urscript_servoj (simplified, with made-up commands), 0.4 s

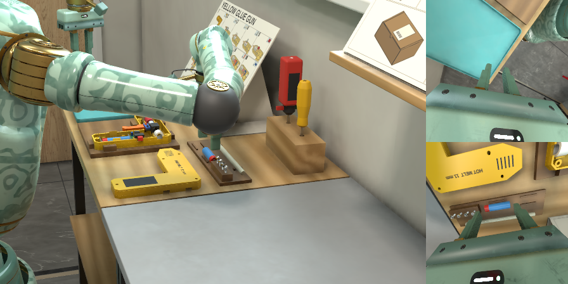R joints 92 47 -73 110 -139 123 34, 512 -216 60, -1 0 -100, 27 96 0, 70. L joints 127 61 -95 124 -115 117 -67, 443 259 158, 0 1 -100, -100 1 0, 25. Torso joints 179. Base. Camera -347 -1388 616, 56 75 -36, 81 -59 2
right: servoj([1.6125, 0.8225, -1.2806, 1.9192, -2.4289, 2.1471, 0.5926])
right: rq_move(92)
left: servoj([2.2086, 1.0666, -1.6564, 2.1660, -1.9996, 2.0463, -1.1655])
left: rq_move(196)
set_torso([0.179])
set_base([0.000, 0.000, 0.0000])

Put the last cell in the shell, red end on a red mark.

right: servoj([1.5827, 0.8229, -1.2759, 1.9196, -2.4502, 2.1270, 0.6439])
set_base([0.000, 0.000, 0.0004])
